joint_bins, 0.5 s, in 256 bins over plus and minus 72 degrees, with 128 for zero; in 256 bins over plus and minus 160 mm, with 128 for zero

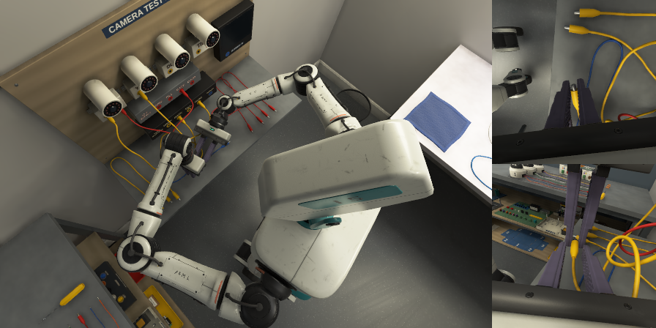R joints 73 41 -97 85 -25 46 -95, 465 4 74, -11 92 -38, 99 12 0, 29. L joints 87 17 -88 90 87 -91 -12, 462 36 78, 1 0 -100, 100 9 1, 13. Torso joints 343. Base. Camera 149 198 1038, 16 -30 -94, -82 -57 4

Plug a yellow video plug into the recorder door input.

128 128 128 128 128 128 128 0 128 128 128 128 128 128 128 51 128 128 128 128
